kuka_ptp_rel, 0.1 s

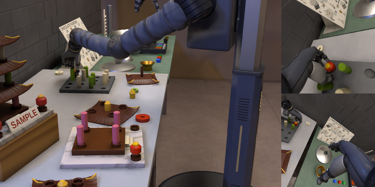R joints 95 84 -74 131 -102 79 -135, 438 -320 316, 0 0 -100, 100 5 0, 96, tips 15 -12 123, 21 106 124, 4 106 125, -13 107 122, -28 104 102. L joints 56 -1 -42 46 38 -56 -9, 700 -16 42, 0 0 -100, -80 60 0, 26, tips 15 -18 124, 15 -75 125, 6 -43 74, -10 -40 66, -21 -39 60. Torso joints 672. Base. Camera -232 1452 540, 35 -87 -34, -93 -37 0

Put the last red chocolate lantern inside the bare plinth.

L: GRIP(18.9)
